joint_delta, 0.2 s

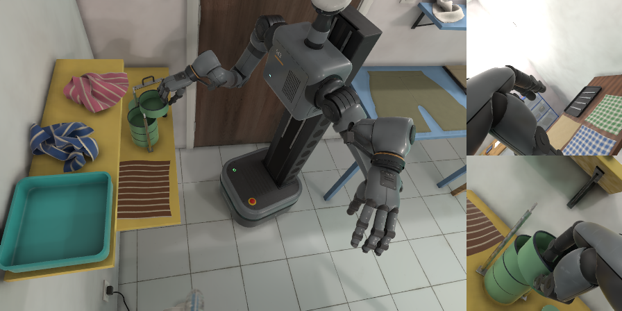R joints 7 15 -25 132 -14 -85 31, 530 -159 188, 32 -4 -95, 95 -4 32, 0, tips 17 40 123, 24 57 124, 6 51 125, -13 57 120. L joints -14 63 61 135 40 -97 39, 357 579 469, 36 35 -86, -61 -61 -50, 96, tips 17 13 122, 29 -106 123, 6 -107 125, -18 -107 121. Torso joints 607. Base. Camera 768 619 1026, -36 -45 -82, -88 45 14

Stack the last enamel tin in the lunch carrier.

R518498505478518512491500t503524489i499487495m500488493r500498499 B500500500
